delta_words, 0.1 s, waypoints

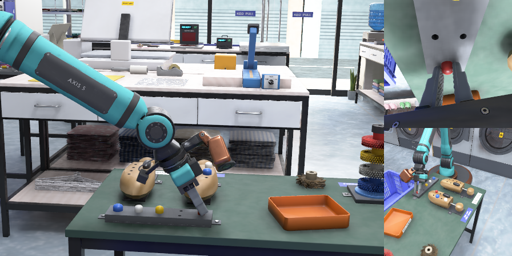R 30 452 1171, 49 87 8, -17 0 98, 15. Camera 489, 0 22 98, 100 -2 0

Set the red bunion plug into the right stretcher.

R up 40 tipaway 0 close 15
